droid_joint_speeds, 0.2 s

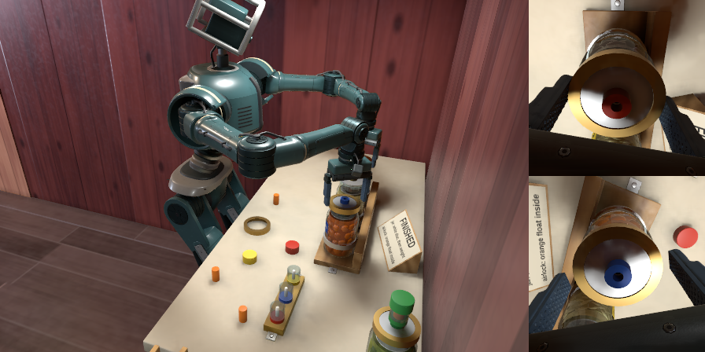R joints 92 39 -91 96 -89 91 113, 484 -169 197, 1 -1 -100, -83 -56 0, 103. L joints 86 34 -84 95 87 -94 -42, 482 131 186, 0 0 -100, 98 -21 0, 88. Torso joints 398. Base. Camera 595 -1185 791, -29 83 -47, 94 34 2

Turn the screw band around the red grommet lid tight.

[0.15, 0.12, 0.09, 0.05, 0.13, 0.17, -0.07, 0.07, 0.08, 0.00, -0.09, -0.01, 0.06, 0.05, -1.73, 0.27, -0.003, 0.000, 0.000, 0.00]
